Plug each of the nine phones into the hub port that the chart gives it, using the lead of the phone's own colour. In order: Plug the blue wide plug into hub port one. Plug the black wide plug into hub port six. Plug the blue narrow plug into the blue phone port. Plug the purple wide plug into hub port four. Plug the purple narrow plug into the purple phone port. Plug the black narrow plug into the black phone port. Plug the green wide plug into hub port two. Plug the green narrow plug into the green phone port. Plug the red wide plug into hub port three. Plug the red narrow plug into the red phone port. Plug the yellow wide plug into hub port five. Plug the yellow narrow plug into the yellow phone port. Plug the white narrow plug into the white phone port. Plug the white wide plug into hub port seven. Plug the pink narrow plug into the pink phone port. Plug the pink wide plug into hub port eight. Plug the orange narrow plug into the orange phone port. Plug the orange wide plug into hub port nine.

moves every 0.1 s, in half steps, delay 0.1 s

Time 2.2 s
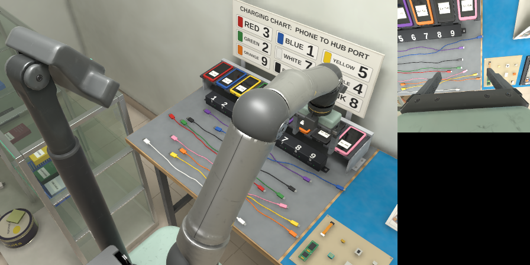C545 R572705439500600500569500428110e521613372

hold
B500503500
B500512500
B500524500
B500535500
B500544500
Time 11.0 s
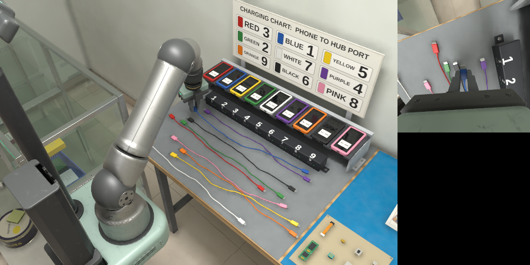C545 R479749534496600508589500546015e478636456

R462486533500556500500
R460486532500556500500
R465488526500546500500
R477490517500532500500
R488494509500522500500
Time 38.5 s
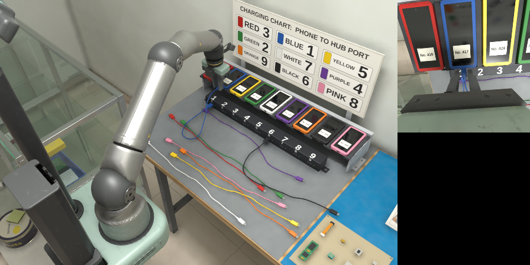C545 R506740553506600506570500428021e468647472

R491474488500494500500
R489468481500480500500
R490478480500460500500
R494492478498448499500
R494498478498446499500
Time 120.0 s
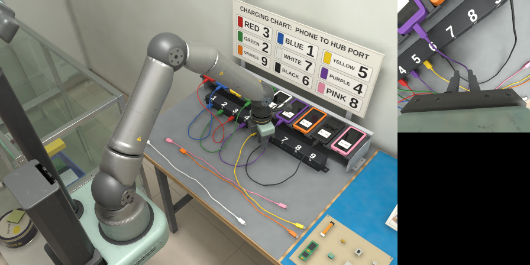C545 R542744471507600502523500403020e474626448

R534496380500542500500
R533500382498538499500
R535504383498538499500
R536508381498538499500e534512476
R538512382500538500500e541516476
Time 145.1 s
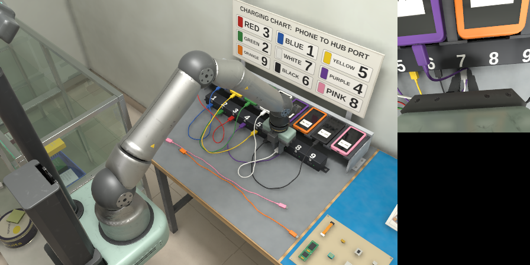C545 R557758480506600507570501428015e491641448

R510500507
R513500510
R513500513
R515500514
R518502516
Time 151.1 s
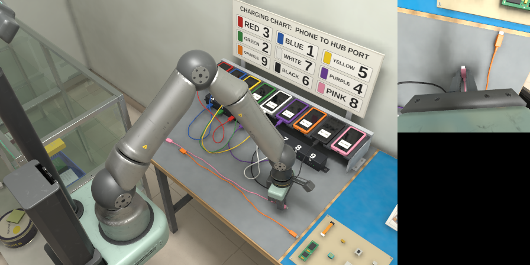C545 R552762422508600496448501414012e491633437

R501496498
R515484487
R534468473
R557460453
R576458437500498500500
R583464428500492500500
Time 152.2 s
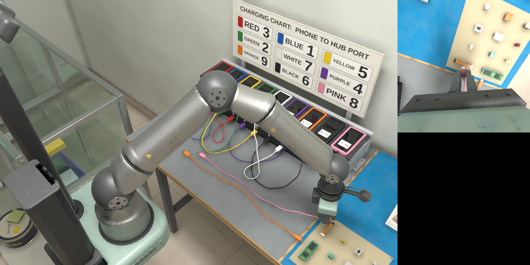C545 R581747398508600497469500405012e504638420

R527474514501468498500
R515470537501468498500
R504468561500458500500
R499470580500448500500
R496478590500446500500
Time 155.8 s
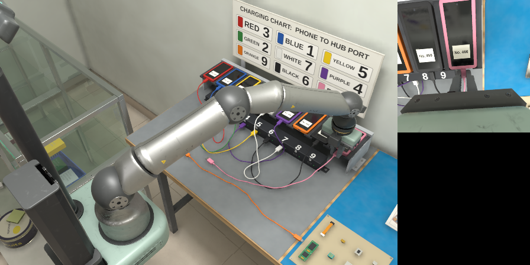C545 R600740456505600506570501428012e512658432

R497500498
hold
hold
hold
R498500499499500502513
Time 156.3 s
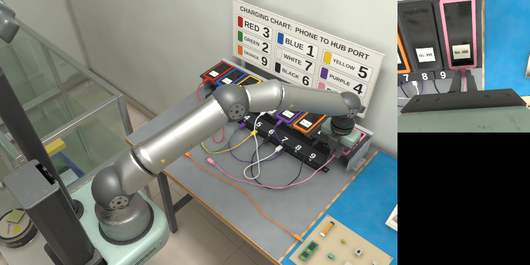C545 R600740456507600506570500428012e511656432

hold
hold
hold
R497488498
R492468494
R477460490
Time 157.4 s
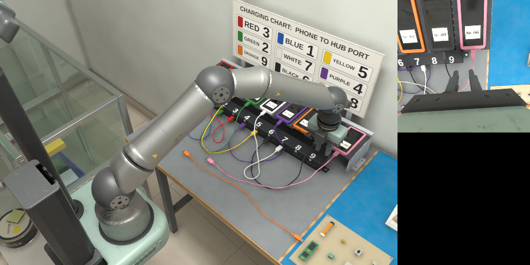C545 R588733454506600506571500430025e500638430

R391506520499448502500
R399506520499442502500
R402504523500440503500
R403506524500442503500
R403506524500442500500
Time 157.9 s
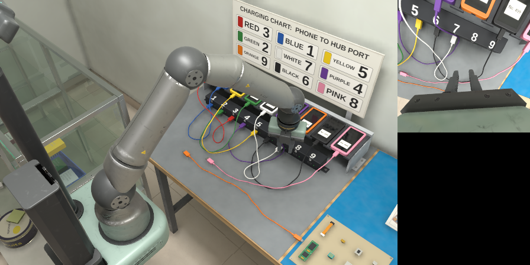C545 R555734459502600508596500473025e485623427

R403504524500442500500
R405504525499442502500
R404504527499442502500
R402504528499440502500
R402504525500442500500
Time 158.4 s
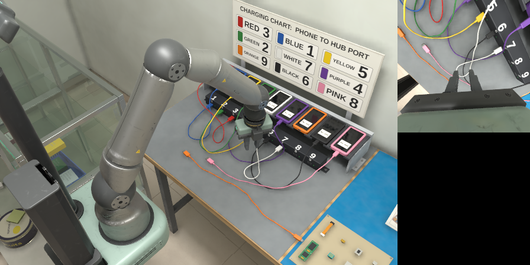C545 R528736466498600508596500529025e475615424

R398506527500448500500
R391508530499460502500
R401516527499476502500
R427524519502490501500
R453538512
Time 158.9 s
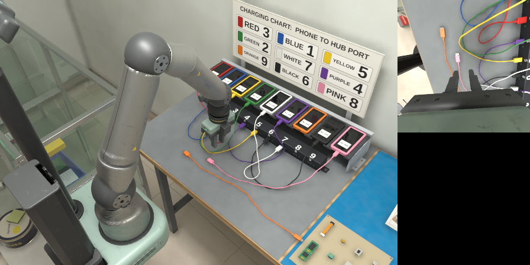C545 R500738473495600505575500566025e465611424

R474558508
R486564505
R494556501
R500536500500500500500
R503516500
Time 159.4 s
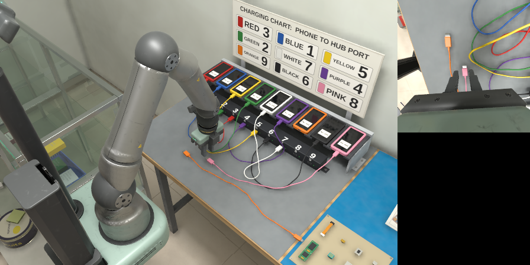C545 R492752475494600506575500566025e471616432

hold
R500500500
hold
R502508497
R510522490500502500500
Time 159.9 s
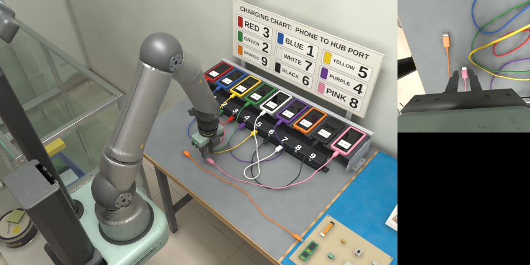C545 R492755475494600506575500566025e472618433

R513532490
R509534492
R504524495
R501512498
hold
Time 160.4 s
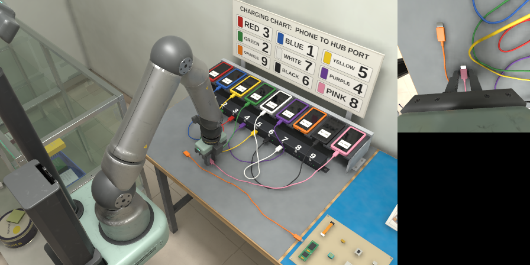C545 R495762473494600506575501566025e477622436

hold
R499500502500500500476
hold
hold
hold
R503494500
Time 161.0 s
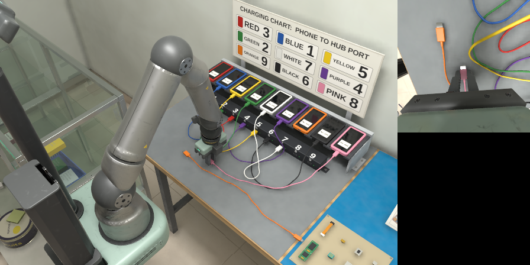C545 R495762473494600506575500566015e478622436

R512474494500502500500
R526454490500508500500
R551450483500526500500e483478469
R573460481500546500500
R583472481500556500500
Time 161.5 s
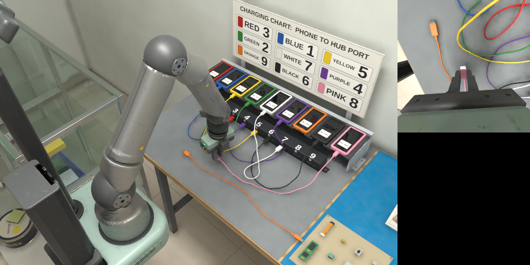C545 R503753471495600507584500554015e475618431

R584482479500558500500
R587492482500558500500
R591496484500558500500
R594502486501558498500
R593506488500560497500
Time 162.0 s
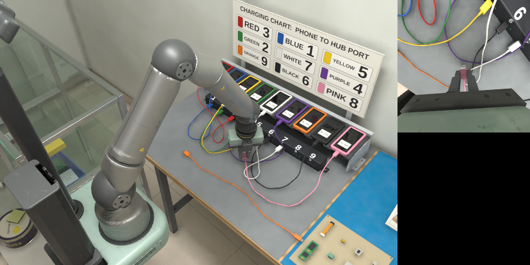C545 R527749466499600509600501502015e479620429

R590510491498560499500
R588512494500558500500
R582516498500558500500
R574518502500556500500
R571524509500550497500
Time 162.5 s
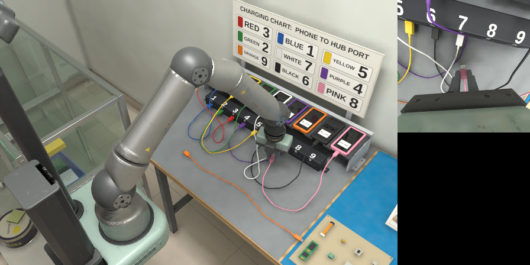C545 R551753464504600507585501447015e488629435

R569526513500540497500
R555522517500522500500
R538516519
R519510512501502498500
hold
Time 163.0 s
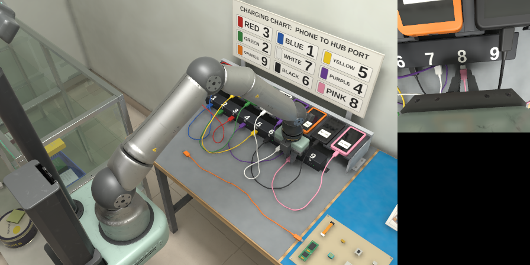C545 R566758468506600506570500428015e496642442

R500500500
hold
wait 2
R502500501
R505500504
R506500505
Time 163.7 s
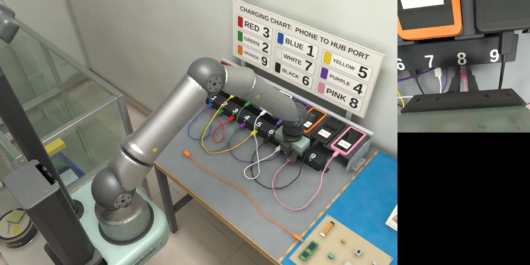C545 R567758469506600506569500428015e497642442

R508500506
R507498508
R508500509
R510500510
R513500513
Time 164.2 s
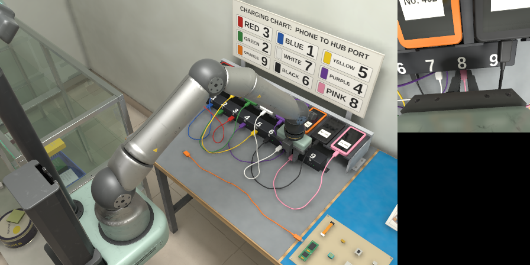C545 R568758470505600505569500428015e498644443

R515500514
R518500516
R517500518
R517500518
R521500521
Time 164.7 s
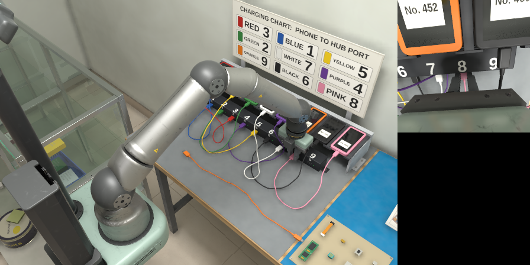C545 R569758471505600505569500428015e498646444

R503502502501500498500
hold
R503502502502500497500
hold
hold
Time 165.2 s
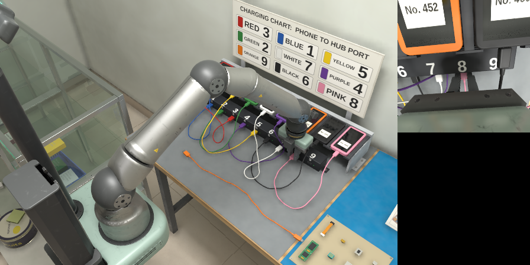C545 R569758471505600505569500428015e498646444

hold
R500500503502500497500
R497500500
hold
hold
R498500499500500500510
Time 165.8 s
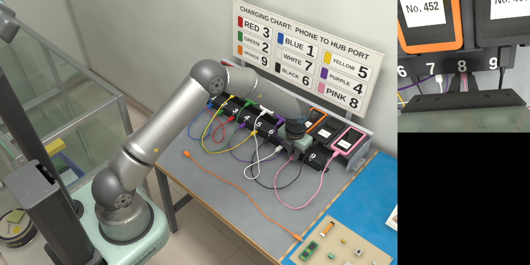C545 R569759471507600506569500428015e498645443

R498500499500500500505
R498496499
R495478491
R490458480500506500500
R487452465500524500500
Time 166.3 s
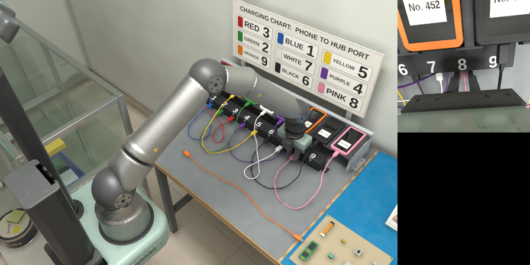C545 R568757470507600506569500428020e497643443

R487458452499542502500
R487466442500552503500
R489474436502554501500
R489480429500554500500
R490482421500554500500
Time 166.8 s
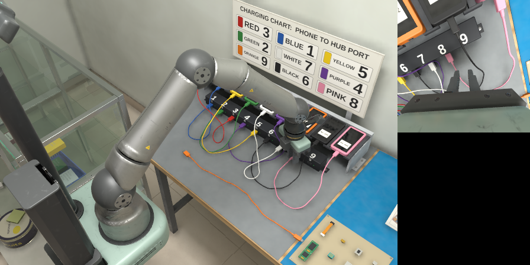C545 R565746456508600504537501407020e490633439

R489486413500554500500
R490490404499554502500
R491494400499554502500
R493500394500554500500
R493504391500554500500
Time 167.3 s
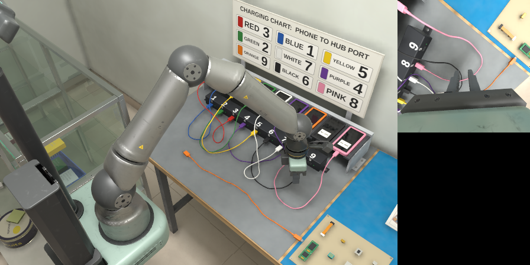C545 R563743432508600499486500401020e487627434

R493508394500554500500
R494514397500554500500
R496522401499550502500
R497530412499540502500
R497538425498528499500e532524484
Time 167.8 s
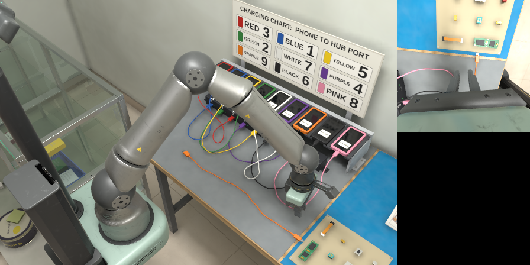C545 R561746403507600496439501421020e492629427

R498538450498514499500
R500534477500504500500
R499520492
hold
hold
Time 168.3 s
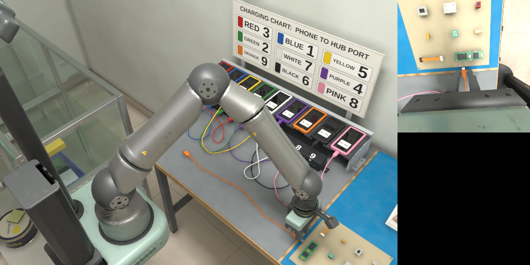C545 R561754391506600495429501430020e499634423

hold
R494516508498496499500
R488530516497494500500
R491534515499496502500
R495530509500498500500
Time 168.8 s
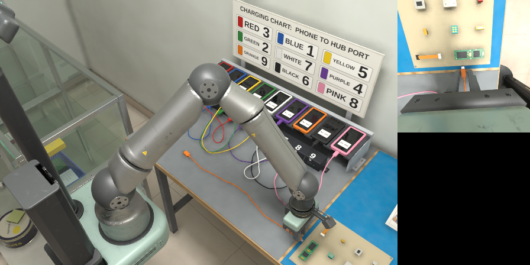C545 R559758392506600494430500428020e499634424

R496518502
R499506502
hold
R500500500
R500500500500500500480
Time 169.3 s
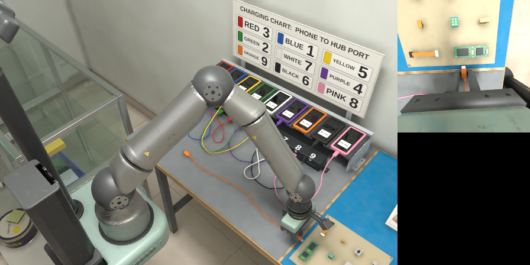C545 R559762394506600494431500428020e501636424

hold
hold
hold
R499496502
R498478509
R500456523500496500500
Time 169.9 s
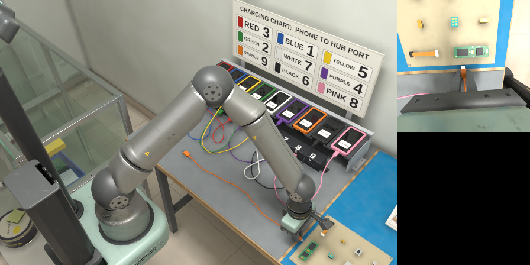C545 R559762394506600494431500428012e500636425

R501442551500482500500
R500438576500466500500
R500448588500456500500
R503460591500450500500
R507468596500446500500
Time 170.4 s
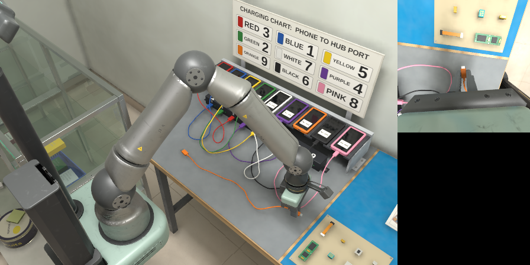C545 R558747409508600495449500414012e490628430

R506472603500446500500
R508476607500446500500
R511480607500446500500
R514486607500446500500
R513490604500446500500
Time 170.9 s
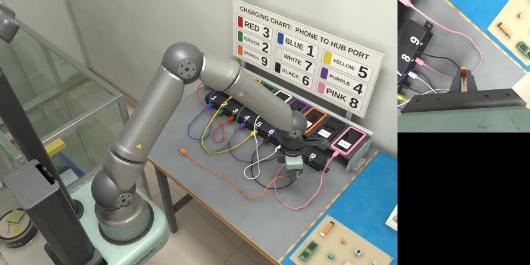C545 R560740438509600499499500400012e484625435

R514494599502446501500
R516496593502446501500
R520500586500446500500
R519502580500448500500
R521506574500458500500e520534523
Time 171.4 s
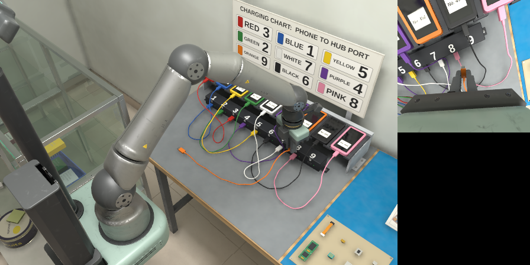C545 R564738465508600504550499413012e487631440

R525508570501468498500e520538526
R524510557501482498500e519536522
R523506536e518530516
R514504518e510516507
Re503504502
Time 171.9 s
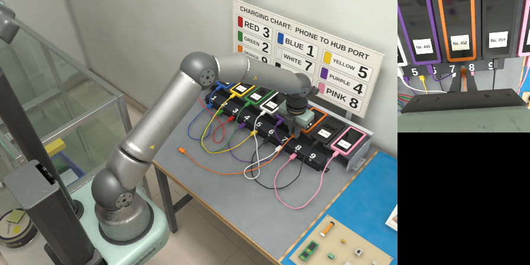C545 R571740481507600506570499428012e493640446

hold
hold
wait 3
R501500498
hold
hold
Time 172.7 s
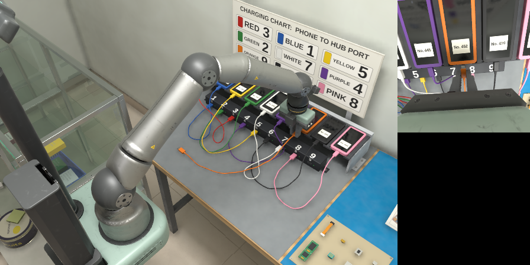C545 R571740482507600506569499428012e493641446

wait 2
R500500503
R504500505
R507500508
R510500507
R510500507
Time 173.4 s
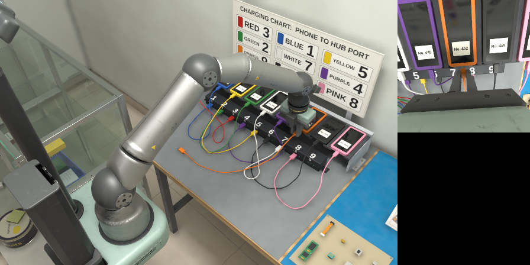C545 R572740483507600506569499428012e494642446

R508500509
R511500511
R513500513
R513500513
R516500515
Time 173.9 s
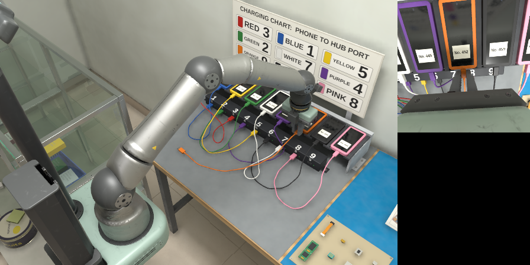C545 R573740484505600505570500428012e495644447

R502502501501500498500
R502502501502500497500
hold
hold
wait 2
R500500500501500498500
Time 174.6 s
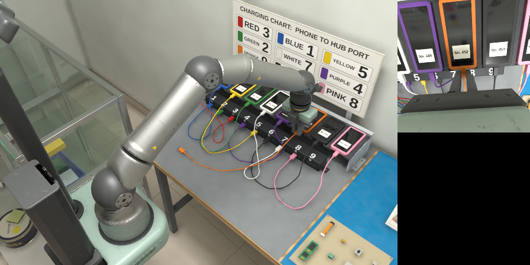C545 R573740484506600505570500428012e495644447

R497500498
hold
hold
hold
R498500499500500500513
hold
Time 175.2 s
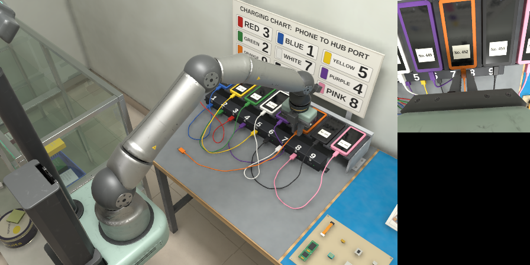C545 R573740484507600506570499428012e494643447

hold
hold
R494490498500498500500
R479472494500496500500
R459468494500482500500
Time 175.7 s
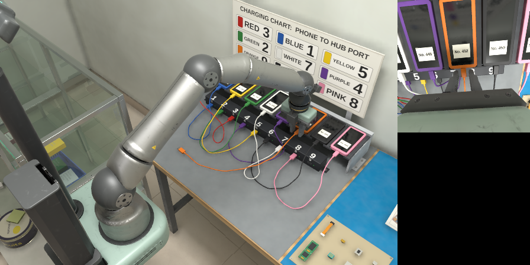C545 R572740483507600506570499429025e494642446

R439478494500462500500
R427490497500450500500
R417496499499448502500
R408502502499446502500
R395506505502446501500
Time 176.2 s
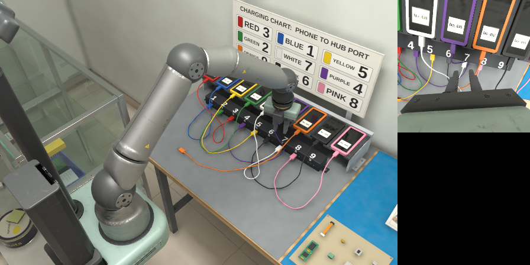C545 R555735482504600508590499457025e485629441

R387506506500450500500
R384508509499452502500
R385512512499454502500
R386514510499458502500
R385514512499458502500
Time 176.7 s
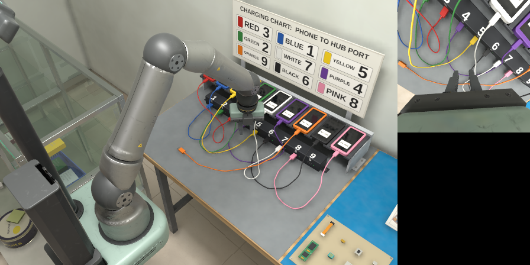C545 R525737484500600509600500504025e473618435

R386516513500458500500
R386518513500460500500
R386520513500460503500
R389524513500458503500
R391530514500460500500
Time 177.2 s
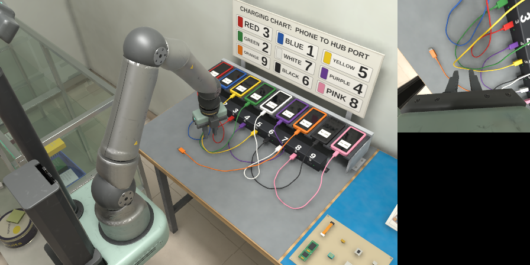C545 R493742487496600508591500542025e463614434

R399532513500466500500
R415536512499476502500
R437538510499486502500
R461536505
R482526501
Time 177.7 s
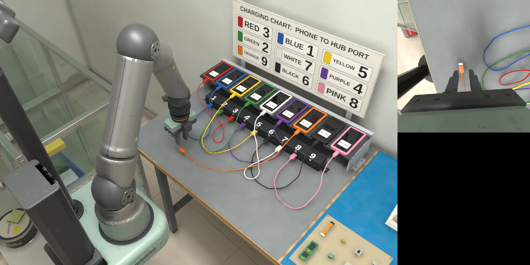C545 R468751490494600506575500566025e458615441

hold
hold
hold
R509516495501498498500
R514530488
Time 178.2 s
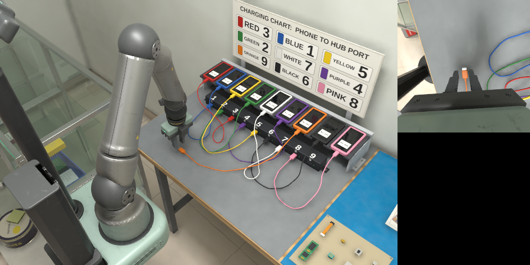C545 R465754490494600506575501566025e458617444

R514534488502498501500
R508530493502498501500
R502518497
R500506500
hold
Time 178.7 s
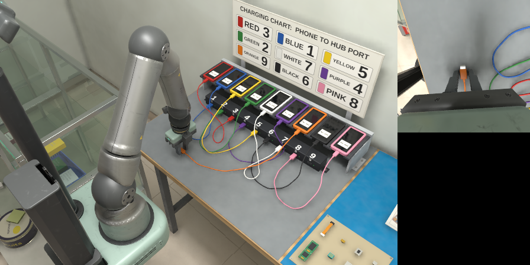C545 R468762488494600507574500567025e463621448

hold
hold
hold
R500500500500500500476
hold
hold
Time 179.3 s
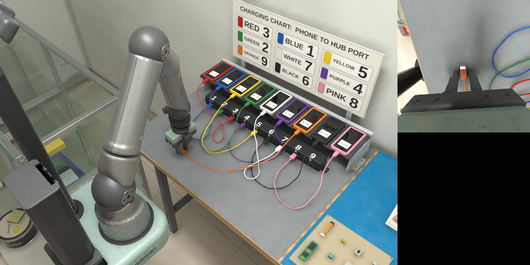C545 R468762488494600507574500567015e463621448

hold
R505488496
R517470491
R541458479500508500500
R573458468500520500500e506476449
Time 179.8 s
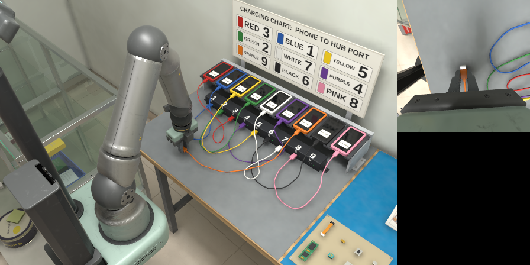C545 R471758487494600507575500567015e463619445

R595466459500534500500
R603474455500544500500
R605482455500548500500
R607488456498548499500
R609494457498548499500
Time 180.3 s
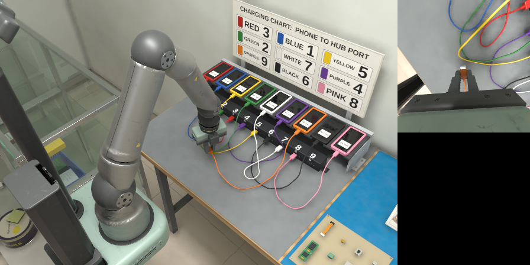C545 R497750475497600509594500535015e468615433

R609498460500546500500
R609500460500544500500
R609500463498544499500
R610504466500544497500
R610508466501546498500
